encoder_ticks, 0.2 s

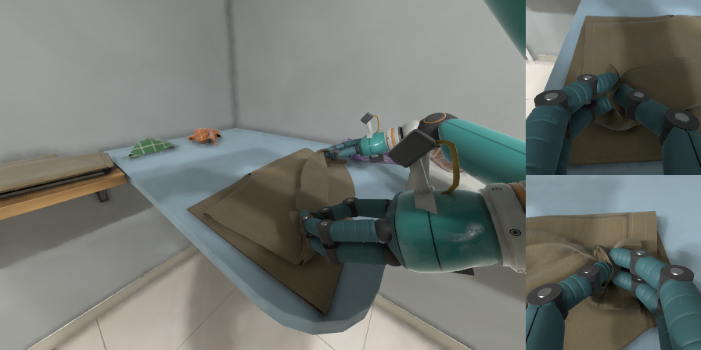R joints 55 27 9 62 74 -63 26, 708 -207 0, 58 70 -41, 77 -64 0, 0, tips 0 -8 145, 12 5 146, -12 5 146. L joints 129 -18 -115 75 -88 106 74, 378 -68 13, 57 68 -46, 77 -64 0, 0, tips 0 8 145, 12 -4 146, -12 -5 146. Torso joints 424. Base. Head 0 25. Camera 194 0 169, 91 0 -42, 0 -100 0
2679,2350,2154,2757,2894,1331,2346,0,0,-8,145,12,5,146,-12,5,146,3517,1848,739,2896,1049,3251,2892,0,0,8,145,12,-4,146,-12,-5,146,424,0,0,2048,2047,2333

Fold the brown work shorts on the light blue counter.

2690,2340,2164,2752,2909,1339,2333,0,0,19,128,12,-16,134,-12,-15,135,3547,1879,738,2937,1053,3271,2889,0,0,-19,127,12,18,133,-12,16,135,424,0,0,2048,2048,2333
